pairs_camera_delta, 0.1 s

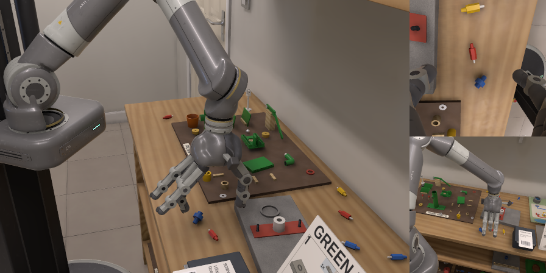R 16 148 981, -8 93 36, -95 4 -30, 111, tips 0 -72 176, 30 122 160, 0 62 178, -30 124 157. Camera 675, 0 -89 -46

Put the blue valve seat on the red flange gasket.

position x=+0 y=-4 z=+6 rotation rx=-2.7 ry=+3.4 rz=+2.3 grip=-17 thumb thumb_x=+0 thumb_y=+8 thumb_z=-1 index index_x=+0 index_y=+3 index_z=-3 middle middle_x=+0 middle_y=-12 middle_z=+0 ring ring_x=+0 ring_y=+0 ring_z=+0
